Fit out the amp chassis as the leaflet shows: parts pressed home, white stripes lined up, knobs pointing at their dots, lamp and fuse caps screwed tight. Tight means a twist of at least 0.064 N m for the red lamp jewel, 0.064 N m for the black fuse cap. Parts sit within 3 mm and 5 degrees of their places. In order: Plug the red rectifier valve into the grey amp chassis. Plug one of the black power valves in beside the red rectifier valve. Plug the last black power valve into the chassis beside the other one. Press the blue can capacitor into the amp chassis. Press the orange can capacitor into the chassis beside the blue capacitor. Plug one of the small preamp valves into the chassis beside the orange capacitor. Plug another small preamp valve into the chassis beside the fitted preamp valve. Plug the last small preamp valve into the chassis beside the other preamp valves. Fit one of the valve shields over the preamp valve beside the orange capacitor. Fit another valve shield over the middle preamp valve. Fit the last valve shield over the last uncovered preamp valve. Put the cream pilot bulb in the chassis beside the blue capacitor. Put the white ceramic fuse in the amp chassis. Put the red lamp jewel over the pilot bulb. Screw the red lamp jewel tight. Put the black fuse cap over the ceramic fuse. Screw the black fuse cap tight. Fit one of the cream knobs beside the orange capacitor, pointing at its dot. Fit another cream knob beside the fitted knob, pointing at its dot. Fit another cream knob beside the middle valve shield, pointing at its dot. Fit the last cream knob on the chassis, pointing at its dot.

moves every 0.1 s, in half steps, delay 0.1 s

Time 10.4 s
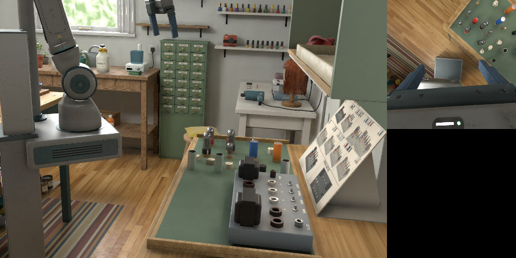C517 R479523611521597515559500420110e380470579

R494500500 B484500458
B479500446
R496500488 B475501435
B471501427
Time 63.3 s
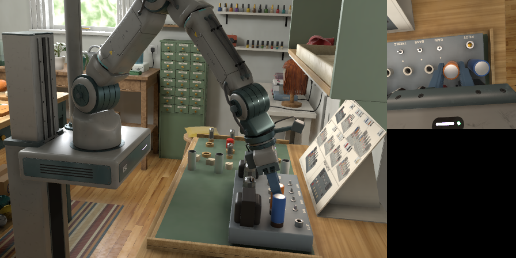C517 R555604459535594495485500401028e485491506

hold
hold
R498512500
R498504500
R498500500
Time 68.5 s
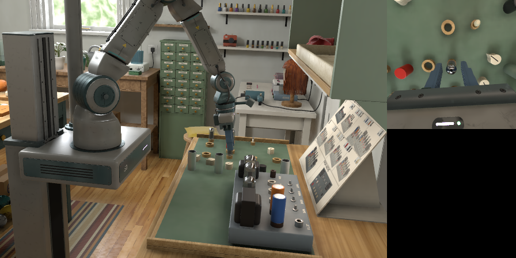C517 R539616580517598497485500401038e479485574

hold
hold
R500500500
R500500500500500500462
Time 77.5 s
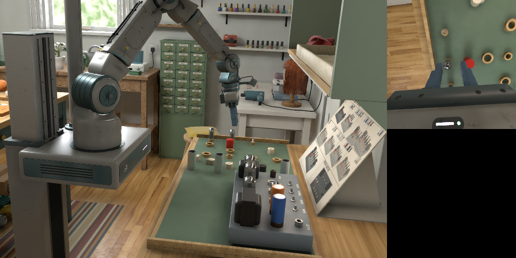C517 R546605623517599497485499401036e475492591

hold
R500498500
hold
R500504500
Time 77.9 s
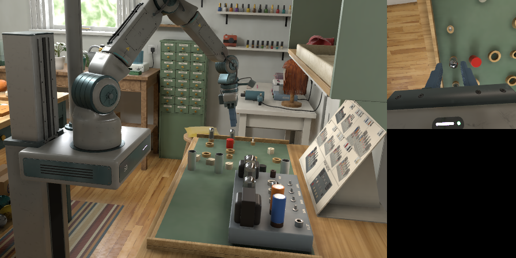C517 R545606624517599497485500401036e475493592

R498520494
R496536490
R498546492
R498546496
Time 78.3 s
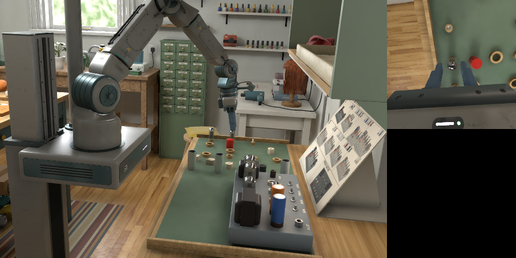C517 R545612623517599497485500401036e477495593

R500534500
R500520500
hold
hold
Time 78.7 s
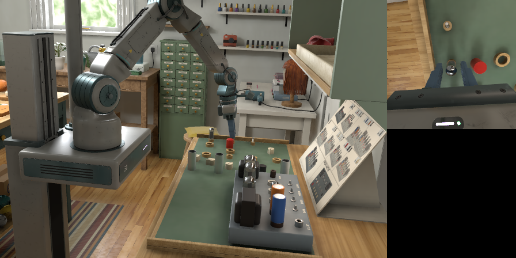C517 R545617623517599497485500401036e479498595

R500500500500500500464
hold
hold
hold
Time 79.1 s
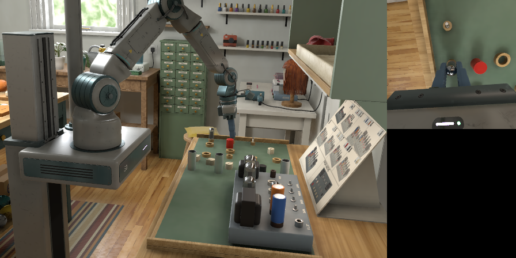C517 R545617623517599497485500401019e479498595

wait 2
R500470496
R502438490
R507414466
R515414440
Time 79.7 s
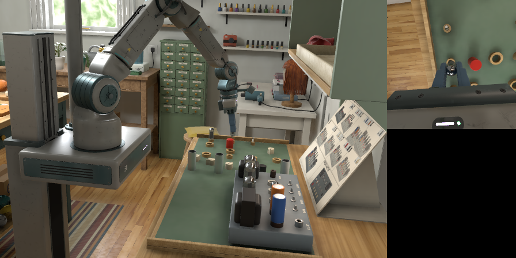C517 R545607621517598497485500401019e476492590

R522432413500500500500
R526454395
R527476387
R529488383
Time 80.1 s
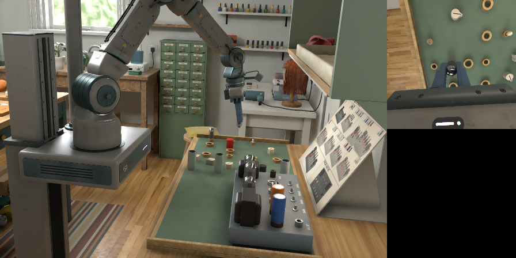C517 R550596601517598498485500401019e475484577

R529498383
R529502381
R527504381
R523506381
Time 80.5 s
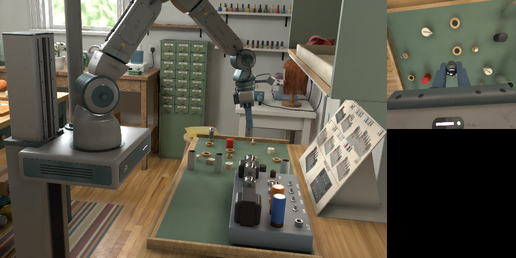C517 R556596576517599498485500401019e479482566

R519506382
R517504380
R513504380498500500500
R509504378
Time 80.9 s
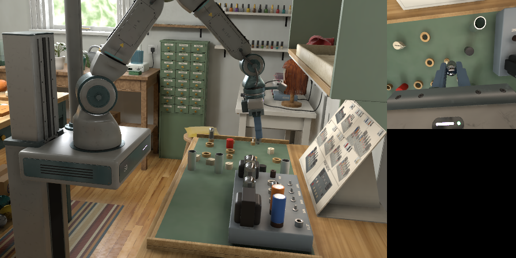C517 R560597552517599498485500401019e483482555

R505506380
R503504378
R499504378
R497504378
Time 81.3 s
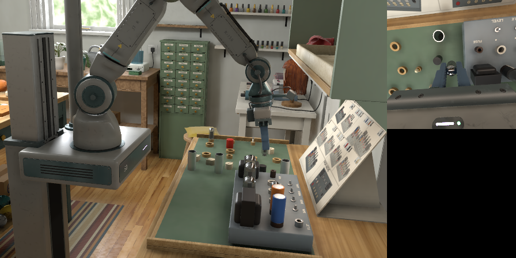C517 R560598527517599497485500401019e485483543

R495506380
R495504380
R495504380e511514446
R495506382e513516448
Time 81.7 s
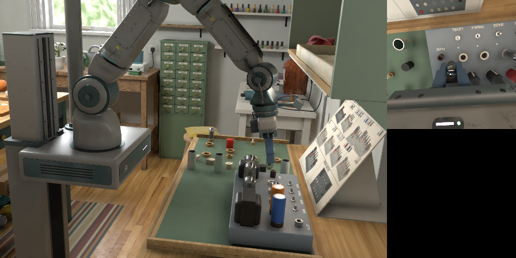C517 R559599502517599498485500401019e487485530

R496510404
R496512432
R499508466
hold
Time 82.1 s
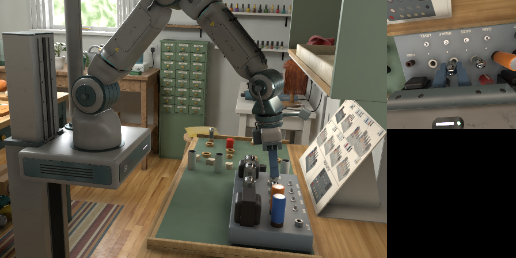C517 R558602487517599498485500401019e489488523

R500500500
hold
hold
R500504500
R500510500
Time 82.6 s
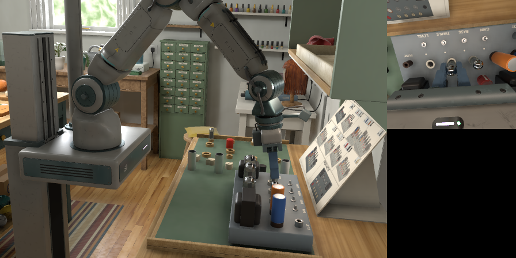C517 R558602487517599497485500401019e489488523

R500516500
R500518500
R500516500
R500516500
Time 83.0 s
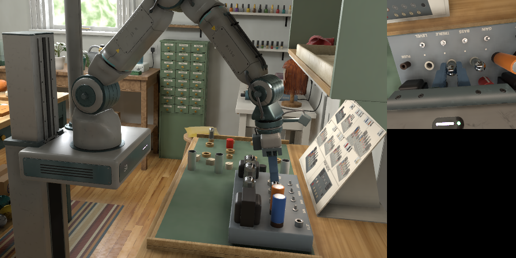C517 R558605487517599497485500401019e490489522

R500518500
R500522500500500500500
hold
R500518500
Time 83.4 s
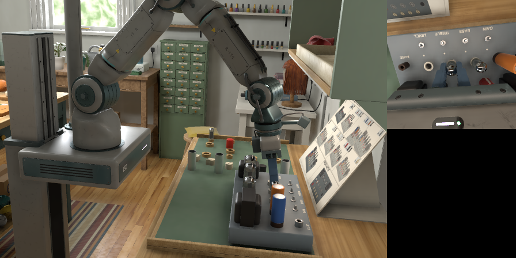C517 R558607487517598497485500401019e491490521

hold
hold
R500508500
R500502500
R500500500
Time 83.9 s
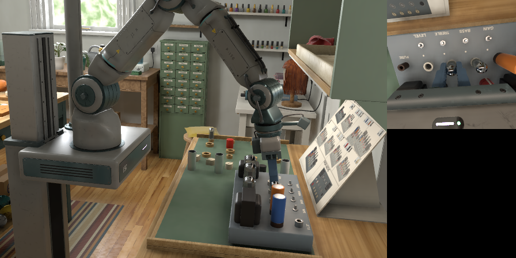C517 R558607487517598498485500401019e491490521

R500498500
R500496500
hold
hold
R500496500500500500511
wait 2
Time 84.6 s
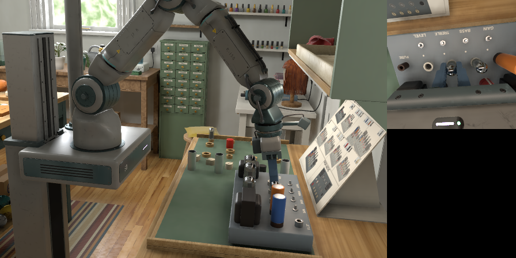C517 R558606487517599498485500401030e491490521

hold
hold
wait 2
R498470500
R498436504
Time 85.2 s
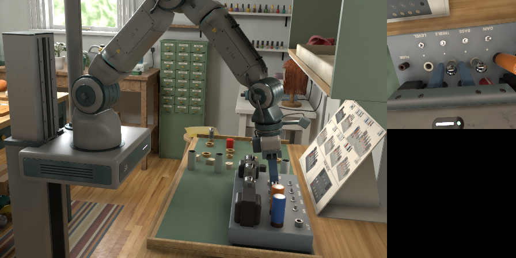C517 R558606487517599498485500401030e490489522

R496402514
R493390528
R487396552
R480416576
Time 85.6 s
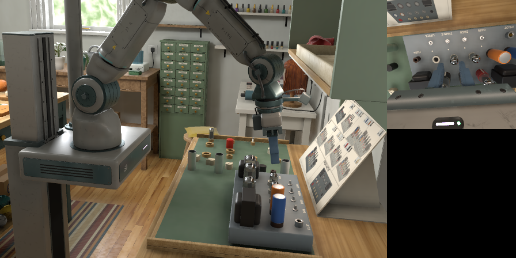C517 R557586491517598497485500401030e479480529

R476450601
R473478615500500500506
R471504621
R471518619
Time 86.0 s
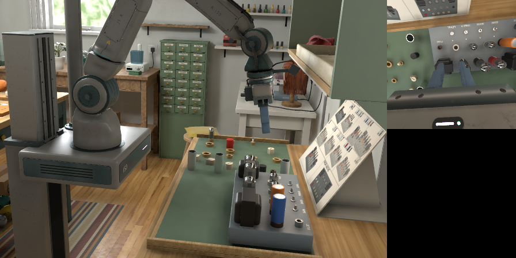C517 R552577512518598497485500401036e469474538

R473528619
R473530619
R471530619
R471528619
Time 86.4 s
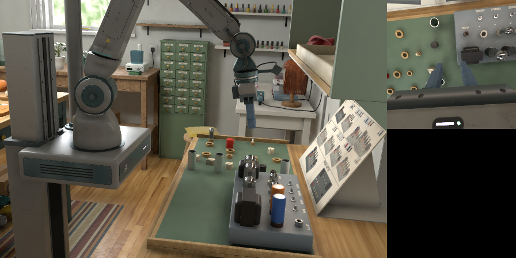C517 R547582536517598497485499401036e465472545

R471528617
R471528617
R471530619
R471530619
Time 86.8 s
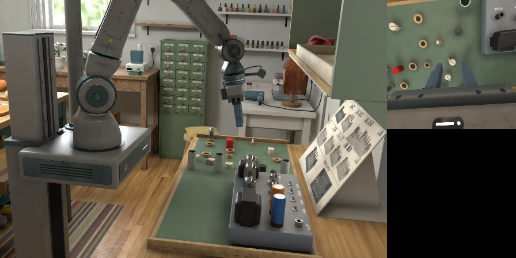C517 R541588560517598497485499401036e465473553

R473528619
R473528619
R471528619
R471528619502498500500
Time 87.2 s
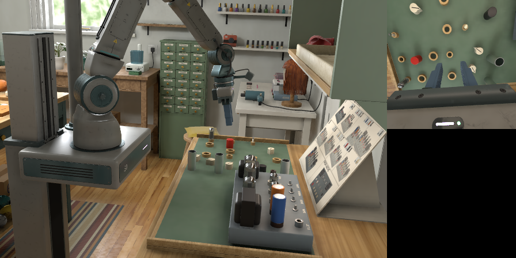C517 R535594585517598496485499401036e466475564

R471528617
R473528617502500500500e504526570
R471530619
R471528615
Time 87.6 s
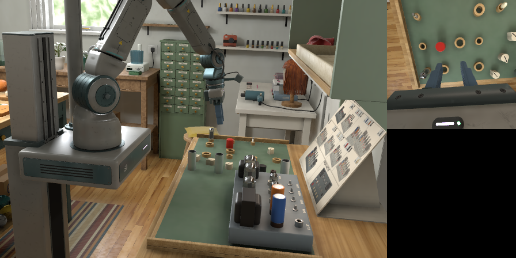C517 R529600609517598497485500401036e467481578

R476528593
R483526566
R493516534
R498506512
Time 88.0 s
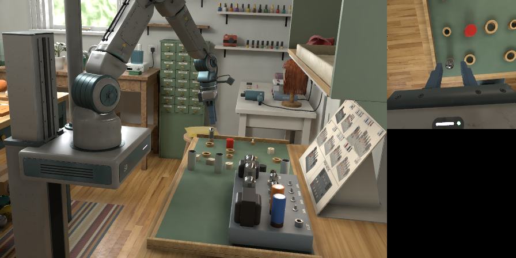C517 R525606627518598497485499401036e468486588

hold
hold
R498518494
R496538490
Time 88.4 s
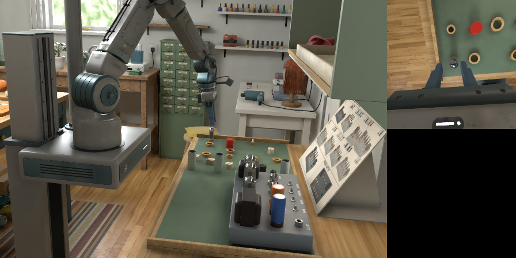C517 R525606628518598497485500401036e468486588

R498550490
R500546496
R500534498
R500518500
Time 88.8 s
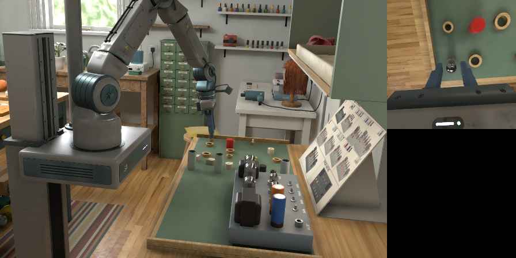C517 R525616626518598497485500401036e471490592

R500506500
R500502500
R500500500500500500464
hold
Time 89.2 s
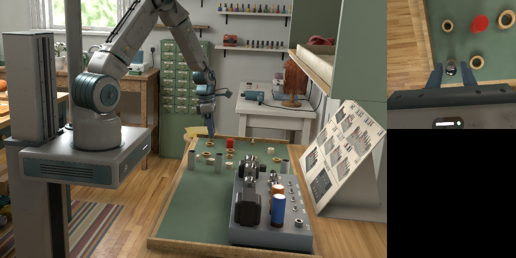C517 R525617626518598497485500401036e472491592

hold
hold
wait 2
R500470498
R502436492
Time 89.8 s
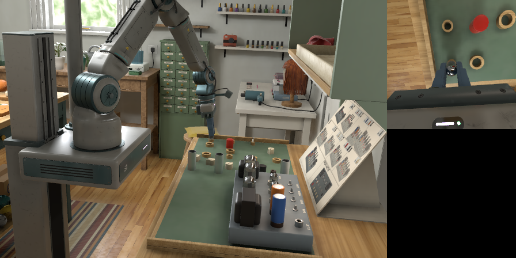C517 R525617626518598497485500401019e471490591

R505408476
R511400456
R520410432
R526428411
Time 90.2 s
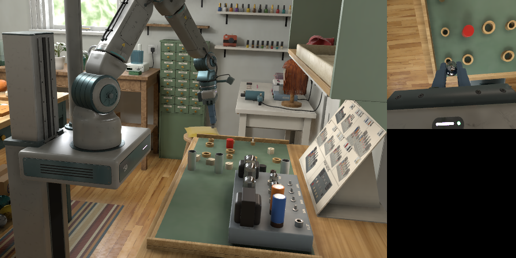C517 R526598620518598498485500401019e465480578

R532452395
R533470387
R533486383
R533494381
